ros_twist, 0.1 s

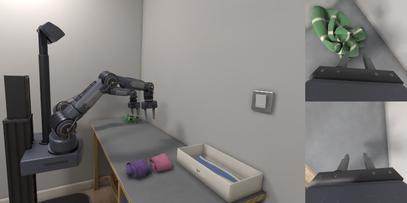R 624 -117 932, 10 -3 -99, 96 -25 11, 44. L 703 371 856, 23 23 -94, 71 -71 0, 44. Base. Camera 65 -1225 1231, 46 88 -14, 89 -46 4

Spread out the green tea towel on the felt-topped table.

right_twist: {linear: {x: 0.000, y: 0.000, z: 0.000}, angular: {x: 0.00, y: 0.00, z: 0.00}}
right_gripper: {position: 0.044}
left_twist: {linear: {x: 0.001, y: -0.038, z: -0.078}, angular: {x: -0.13, y: 0.07, z: 0.72}}
left_gripper: {position: 0.044}
cmd_vel: {linear: {x: 0.000, y: 0.000}, angular: {z: 0.00}}
